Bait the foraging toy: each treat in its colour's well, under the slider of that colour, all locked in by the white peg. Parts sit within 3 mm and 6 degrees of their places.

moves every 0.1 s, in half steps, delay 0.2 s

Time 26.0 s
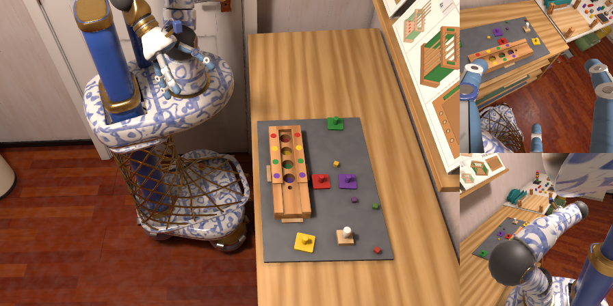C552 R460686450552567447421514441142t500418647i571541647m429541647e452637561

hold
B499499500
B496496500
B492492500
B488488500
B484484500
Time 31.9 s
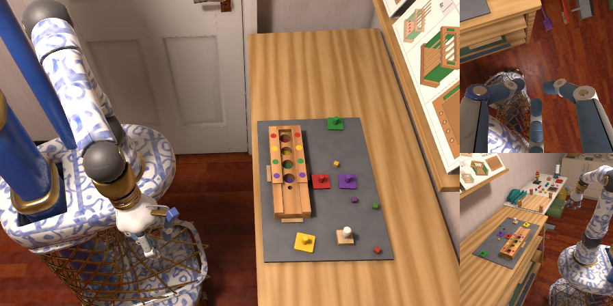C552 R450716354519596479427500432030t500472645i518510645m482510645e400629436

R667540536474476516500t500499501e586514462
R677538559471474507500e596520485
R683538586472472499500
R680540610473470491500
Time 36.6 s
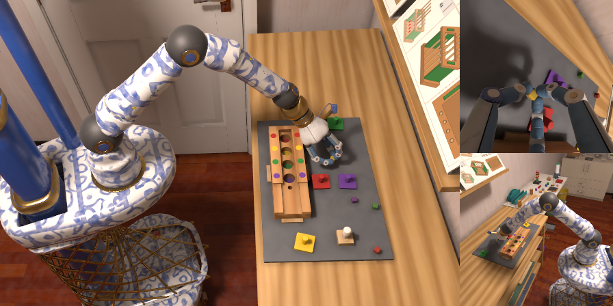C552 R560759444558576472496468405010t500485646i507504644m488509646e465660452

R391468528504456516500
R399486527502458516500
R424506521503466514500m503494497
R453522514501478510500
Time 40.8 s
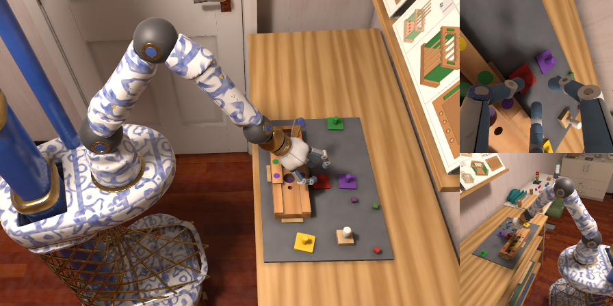C552 R548752424567574503540468414040t500472646i524514646m476514647e452645439

R564532456499500488500
R548530478501500492500
R527518493
hold
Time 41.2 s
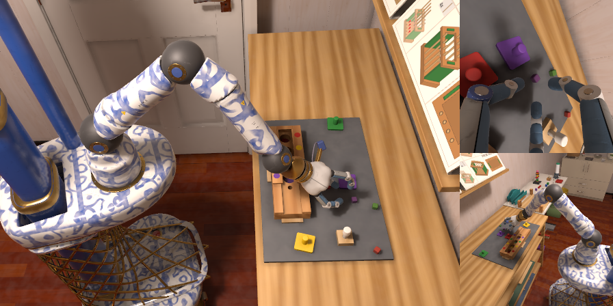C552 R563758411573568504538464415040t500472646i524514646m476514647e465656434

hold
hold
R512508501t500502500i498499500m502499500
R524516500498498498500t500505500i496498500m504498500
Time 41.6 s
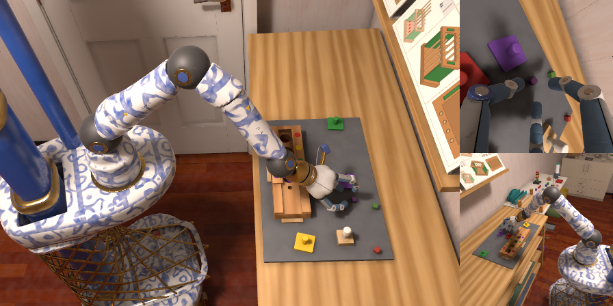C552 R565760411574567504538464415040t500472646i524514646m476514647e468660434

R530522501
R530524501t500501500i499499500m501499500
R524522500t500504499i495497498m506497498
R518516500t500501500i498499500m501499500
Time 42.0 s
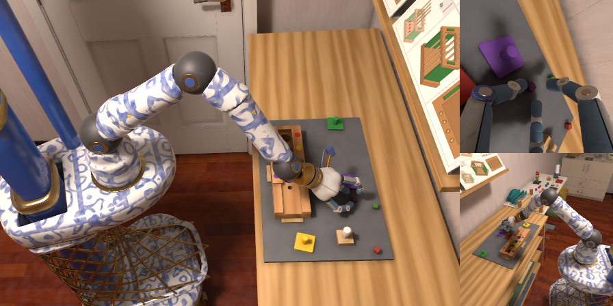C552 R570763411575566504538463415032t500476646i521512646m479512647e471663433

Rt500502499i497498499m503498499
Rt500503499i496498499m504498499
Rt500500501i501500501m499501501
R500500500t500499501i502501501m498501501
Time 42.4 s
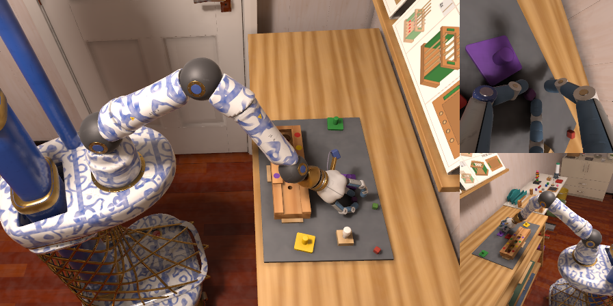C552 R573766411575566504538463415027t500478646i518511646m482511646e473668433

Rt500500501i500500501m500500501
Rt500505500i497498500m503498500
Rt500505500i496498500
Rt500505500i496498500m504497500
Rt500504500i496498500m504498500
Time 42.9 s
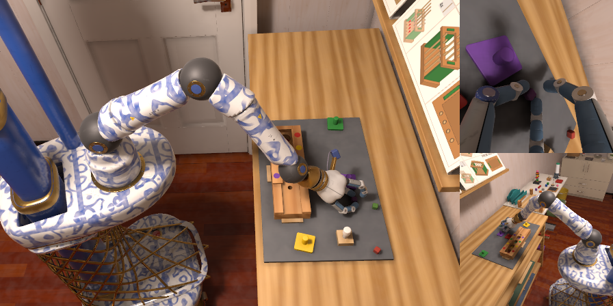C552 R573766411575566504538462415023t500481646i517510646m483510646e473668433

Rt500502499i498499499m502499499
Rt500504498i496498498m505497497
hold
R500496502t500504499i496498499m505496498
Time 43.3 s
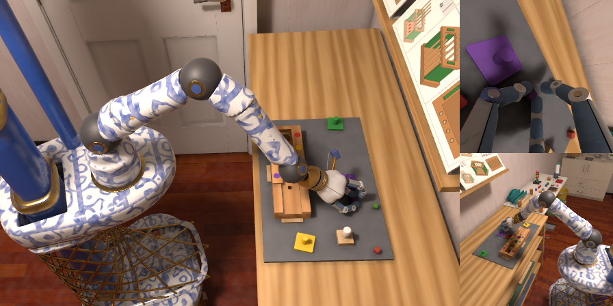C552 R573766411575566504538462415016t500484647i513508646m486509647e473668433

R496478502500500502500m504495498
R485460507500500504500
R454450516499502510500t500504498m503495498e455442504
R425450531500502516500e439428508
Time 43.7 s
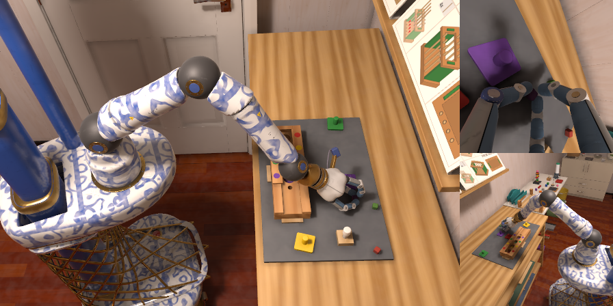C552 R573763411574567504538463415012t500485647i509506645m487509646e473666432

R404460539500504520500
R392474540500504522500
R387486544500504524500
R387496544500504524500
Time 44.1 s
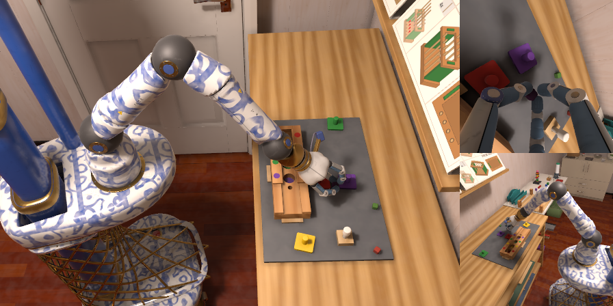C552 R553753419565576502541468414011t500485646i509505644m487509646e457649434

R400506539500504522500
R417516530500504520500e468484561
R448526517500502516500e493500550
R477532508e512510525
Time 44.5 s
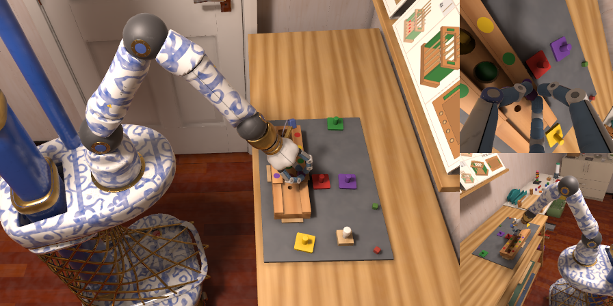C552 R534753426555584501542473413011t500485646i509505644m487509646e447642439

R492524501m502494498
R498510500
hold
hold
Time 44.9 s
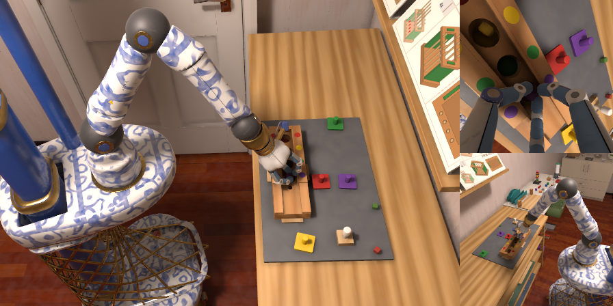C552 R529758428550587501543476413011t500485646i509505644m487509646e447642445

Rt500502499m502497499
Rt500501500m501500500
Rt500499500i501501500m499501500
Rt500498500i502501500
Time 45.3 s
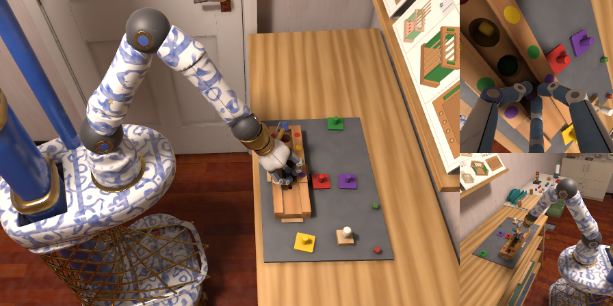C552 R529758428550587501543476413012t500484646i509505644m486509646e447643445

Rt500497499i503502500m498501499
Rt500497500i503502500m497501500
Ri503502500
Ri504502501
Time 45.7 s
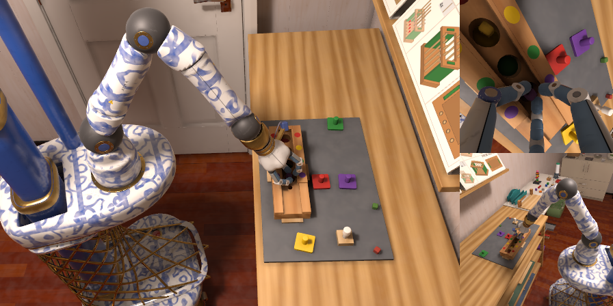C552 R529758428550587501543476413016t500482646i511507644m485510646e447643445

Rt500499500i505502502
Ri504502502
hold
hold
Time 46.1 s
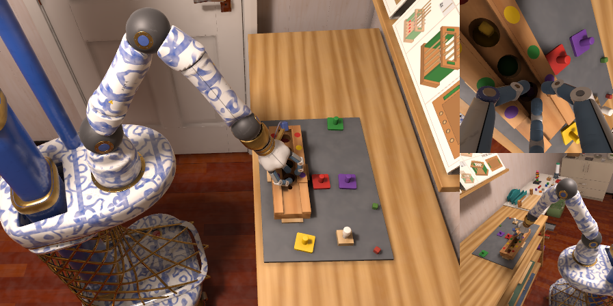C552 R529758428550587501543476413022t500480646i515509646m483510646e447643445

R508482497500504498500t500494500i506503500m495502500
R521466490501506494500t500492500i507504500m493503500
R552470479499510488500
R584482464498514482500m496502500
R604494458498518480500i502501500
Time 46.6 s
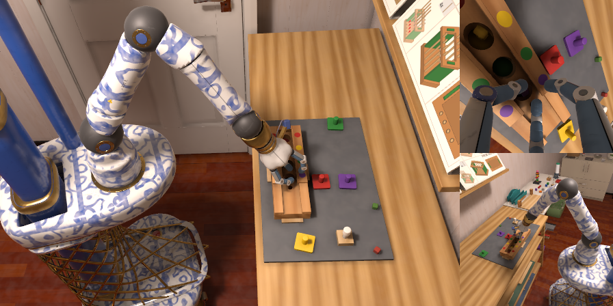C552 R531755427552586500541475412032t500475646i520511646m480512646e446642446

R609500454498518478500
R611506452496518478500
R611512452496516480500
R604516458496514482500
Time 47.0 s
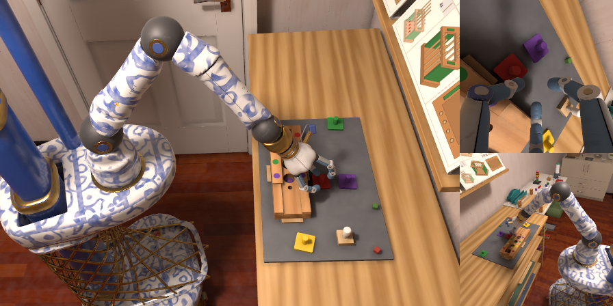C552 R551753419562578492527469409039t500472646i524514646m476514646e456649443

R594520465496512484500e560576524
R571522475497510488500e548566521
R550522485499506492500e533552513
R527512491
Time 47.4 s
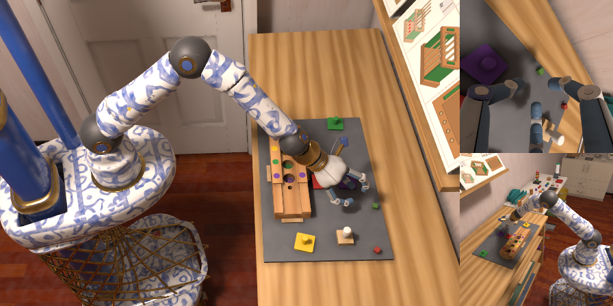C552 R573756409570569483513464407040t500472646i524514646m476514646e469663444

R510504497
hold
hold
R510508499t500504500i496498500m504498500
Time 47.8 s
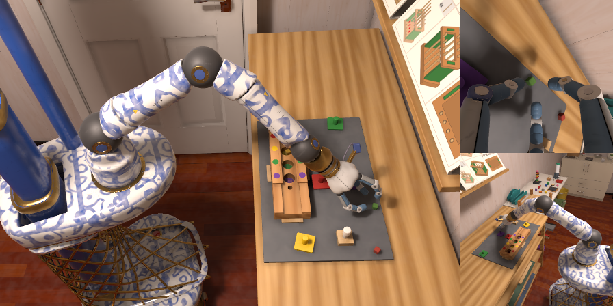C552 R580759407572567480509463407040t500472646i524514646m476514646e474669444

R520518496
R527524495t500504500i496498500e517524473
R527522493i497499499m503499499e517524467
R523518494t500504499i495497498m505497498e513522471
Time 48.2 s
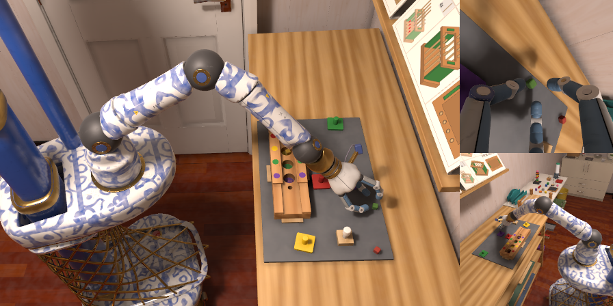C552 R582761407572567480509463407034t500475646i522512646m478513646e475672443

R516514496t500501500i499499500m501499500e508516479
R508506499t500503499i496497499m504497499e505508490
Rt500500501i501500501m499500501e502502498
Rt500499501i502501501m499501501e500500500
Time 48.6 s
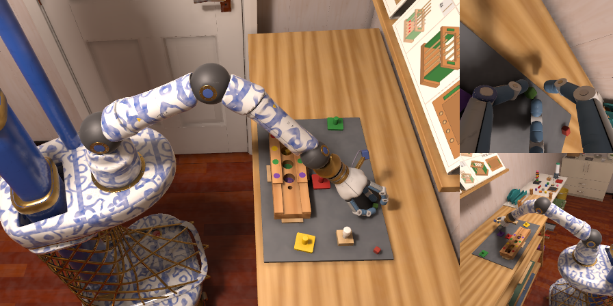C552 R587766406572567480509463407026t500478646i518510645m482510645e478676436

Re500500500
Re500500500
hold
hold
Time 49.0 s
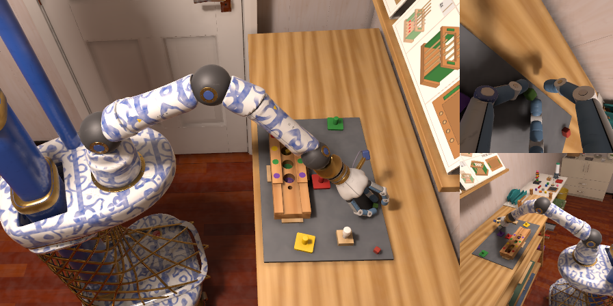C552 R587766406572567480509463407028t500478647i519511646m481511646e478676436

Rt500503500i498499500m502499500
Rt500506500i496498500m504498500
hold
Rt500506500i496498500m504498500
Ri496498500m504497500
Rt500502499i498499499m502499499
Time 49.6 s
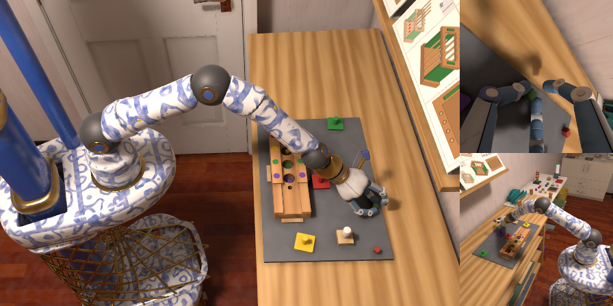C552 R587766406572567480509463407019t500483647i516509646m485509647e478676436

Rt500504498i495497498m505496497
hold
R500496500t500505498i496498498m505496497
R496482502500498500500
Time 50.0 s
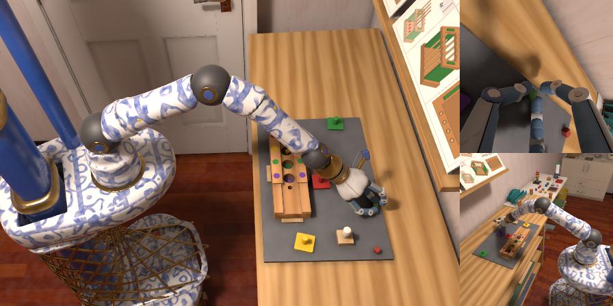C552 R587766406572567480509463407014t500485647i512507645m486509646e478676436

R487464507500498502500m504495498
R462456522501494506500
R436456538503490510500
R417466552503488514500
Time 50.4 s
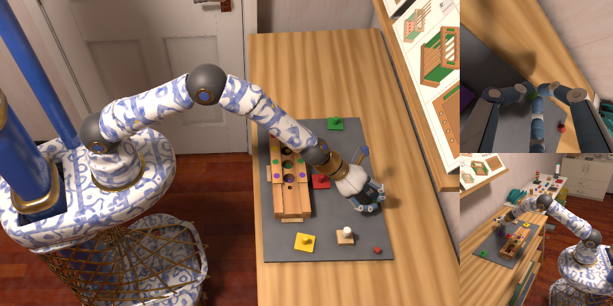C552 R585761407571567481510463408012t500486646i510506644m487509646e476672433

R406474557503488514500
R402484559503486514500
R400490561502488516500
R400494559502488516500
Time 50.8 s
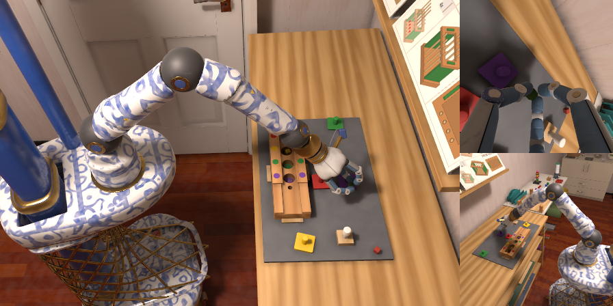C552 R565753419566574489523467409012t500486646i509506644m487509646e462654430

R400498559502488516500
R400502559502488516500
R404506557502488516500
R415512550500488516500
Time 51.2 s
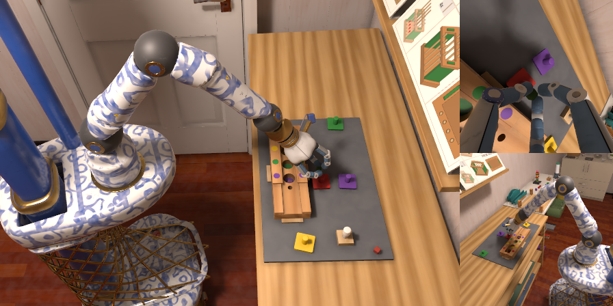C552 R547752430559580495532470410012t500486646i509506644m487509646e453646429

R432518542501490514500
R458526524501494510500m503494498
R481532510
R496524504
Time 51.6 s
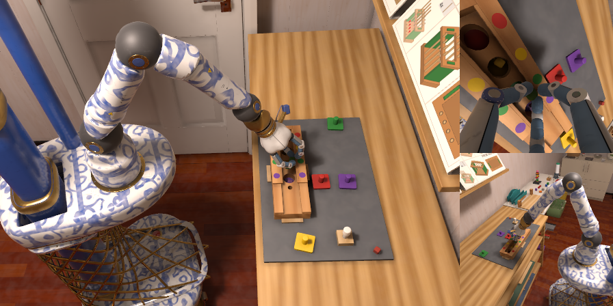C552 R530754440552585499542474413012t500486646i509506644m487509646e445640430

Re507504495
hold
hold
hold
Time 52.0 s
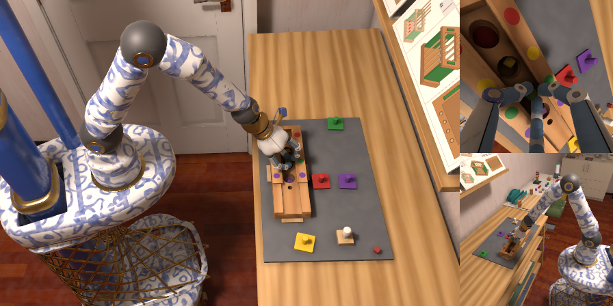C552 R529758441551586500543475413012t500486646i509506644m486509646e447641432

Rt500503499m503495498
Rt500501499m501498499
Rt500499500i501500500m499500500
Rt500499500i501501500m499501500
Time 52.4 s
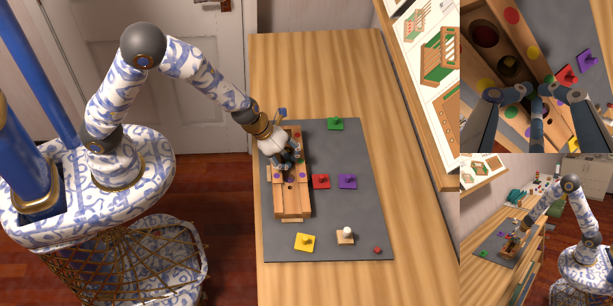C552 R529758441551586500543475413012t500485647i509506644m486509646e447641431

Rt500498500i502501500m498501500
Rt500498500i503502500m498501500
Rt500497500m497501500
Rt500497500i503502501m499500500
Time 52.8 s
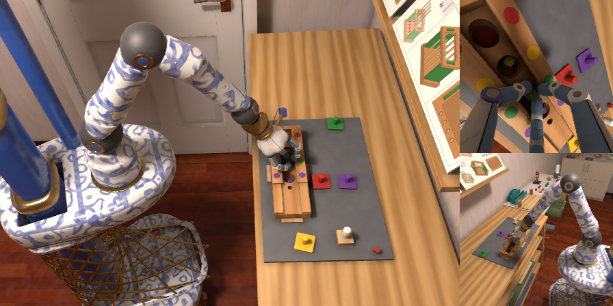C552 R529758441551586500543475413016t500483647i511506644m485510647e447641431

Ri504502502m499500500
Ri504502502
hold
Ri502501501
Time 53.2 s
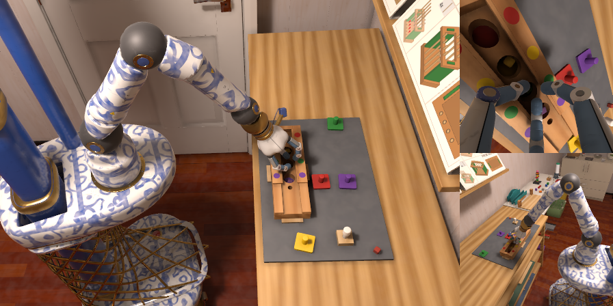C552 R529758441551586500543475413022t500480647i514508645m483510647e447641431

Ri502501501
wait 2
R503482494500502500500t500494500i505503500m495502500
R509464485500506500500t500492500i507504500m493504500
R524456460500516498500
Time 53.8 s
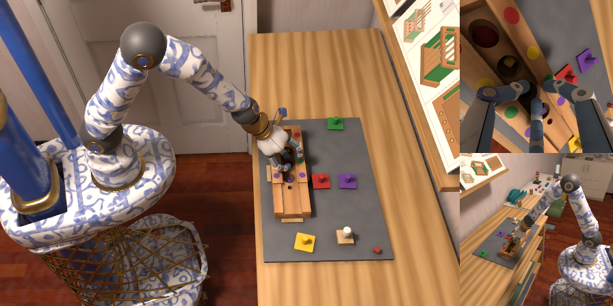C552 R529758441550586500543475413024t500480647i518510646m483510647e447641431

R540458438500524498500
R552462421500528496500
R559466411498528496500
R561472409498528496500
